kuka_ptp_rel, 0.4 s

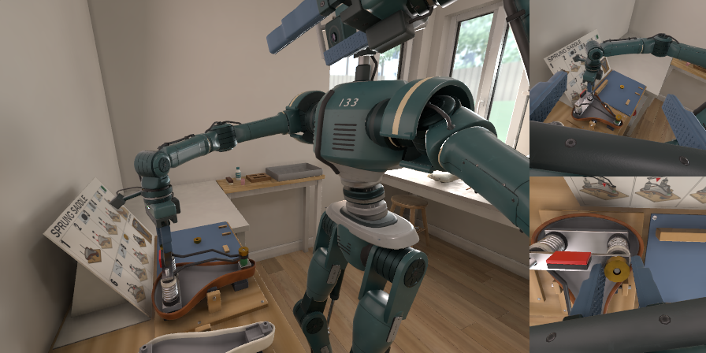R joints 80 12 -87 60 81 -85 -147, 566 -64 146, 0 1 -100, 25 -97 -1, 31. L joints 47 59 14 118 -58 87 -10, 348 245 549, 37 -87 -32, -92 -38 -2, 110. Torso joints 484. Base. Camera 538 553 480, -36 -89 -28, -92 38 -2

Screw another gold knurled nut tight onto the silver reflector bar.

R: PTP_REL {A1 0.00, A2 -0.06, A3 0.05, A4 -0.05, A5 -0.14, A6 -0.13, A7 -2.41}
